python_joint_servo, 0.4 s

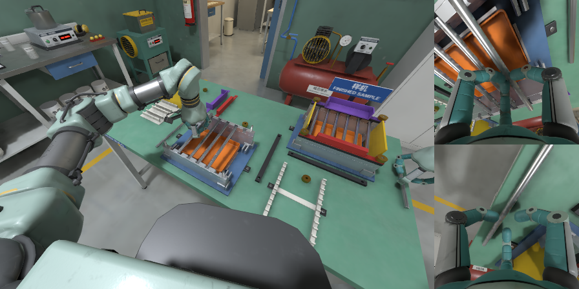R joints 84 61 -94 55 -117 97 73, 514 -585 822, 0 0 -100, 33 94 0, 30, tips 0 -23 132, 20 11 133, -20 12 132. L joints 78 36 -72 98 -143 121 87, 538 179 885, 9 -4 -100, 34 94 0, 6, tips 0 15 131, 6 -7 131, -6 -7 130. Torso joints 300. Base. Camera 103 14 1333, 65 13 -75, 19 -98 0
right.servo_j([1.470, 1.069, -1.635, 0.954, -2.037, 1.699, 1.271])
right.gripper.move(0.030)
right.move_thumb(0.000, -0.023, 0.132)
right.move_index(0.020, 0.011, 0.133)
right.move_middle(-0.020, 0.012, 0.132)
left.servo_j([1.359, 0.626, -1.251, 1.704, -2.500, 2.109, 1.522])
left.gripper.move(0.006)
left.move_thumb(0.000, 0.015, 0.131)
left.move_index(0.006, -0.007, 0.131)
left.move_middle(-0.006, -0.007, 0.130)
torso.move(0.300)
base.move(0.000, 0.000, 0.000)

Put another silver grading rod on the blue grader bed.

right.servo_j([1.443, 1.063, -1.627, 0.941, -2.025, 1.673, 1.275])
right.move_index(0.019, 0.012, 0.133)
left.servo_j([1.339, 0.626, -1.251, 1.703, -2.508, 2.092, 1.528])
left.gripper.move(0.000)
left.move_thumb(0.000, 0.006, 0.126)
left.move_index(-0.001, 0.001, 0.123)
left.move_middle(0.001, 0.001, 0.122)
